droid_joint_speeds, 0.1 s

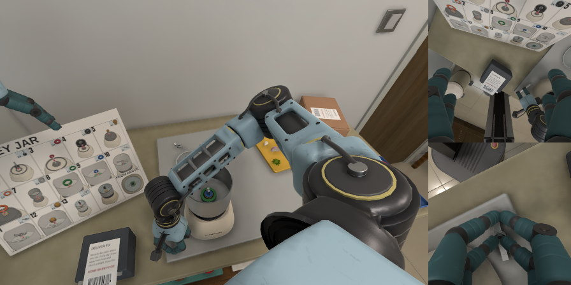R joints 71 47 -108 119 -113 65 -135, 328 -125 36, -6 10 -99, 85 53 0, 0, tips 19 -6 132, 19 7 132, -19 8 132, -19 -9 132. L joints 110 -13 -104 22 -66 102 -55, 577 1 381, 0 0 -100, 0 -100 0, 112, tips 19 66 131, 19 -66 131, -19 -66 131, -19 66 131. Torso joints 818. Base. Head -46 46. Camera 109 -60 659, 48 -50 -72, -72 -69 0

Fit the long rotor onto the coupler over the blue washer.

[0.03, 0.02, 0.02, 0.04, 0.03, 0.03, 0.00, 1.00, 0.000, 0.010, -0.004, 0.000, -0.010, -0.009, 0.000, -0.016, -0.008, 0.000, 0.011, -0.008, 0.01, 0.02, 0.00, 0.05, 0.00, -0.01, 0.02, 0.00, 0.000, 0.000, 0.000, 0.000, 0.000, 0.000, 0.000, 0.000, 0.000, 0.000, 0.000, 0.000, 0.000, 0.000, 0.000, 0.00, 0.00, 0.00]
